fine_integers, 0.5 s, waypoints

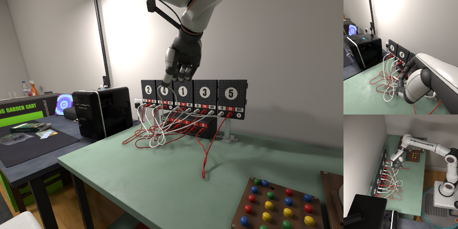R 592 -17 1026, -19 38 -91, 89 46 1, 0, tips 26 58 155, 26 76 157, 9 64 88, -15 61 79, -31 59 72. Base. Camera 131 -386 1097, 77 58 -28, 59 -81 -6
59170,-1651,102557,-14310,-23502,-3270,0,2556,5824,15452,2627,7599,15676,936,6408,8835,-1477,6138,7942,-3134,5942,7208,0,0,0

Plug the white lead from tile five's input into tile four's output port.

59131,-4150,106557,-14424,-23497,-3234,27,2531,6511,15083,2725,6890,15265,933,6411,8827,-1508,6180,7883,-3069,5935,7220,-20,1,0
